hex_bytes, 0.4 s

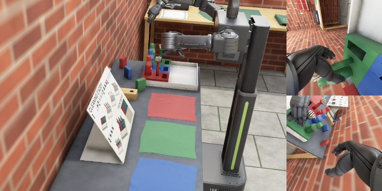R 88 724 2298, -38 91 19, -46 0 -89, 50, tips 12 8 104, 20 70 106, 6 71 105, -8 34 55, -18 32 50. L 163 886 2100, -78 62 10, -17 -4 -99, 65, tips 13 -1 104, 18 -78 105, 4 -78 105, -11 -90 102, -23 -88 86. Base. Camera 996, 2 50 87, 100 -4 0

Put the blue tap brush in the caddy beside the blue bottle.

8008008008008008005FE8008008008008008008008008008008008008008008007598027478008008002E880080080080080080080080080080080080080080F7FE800800800
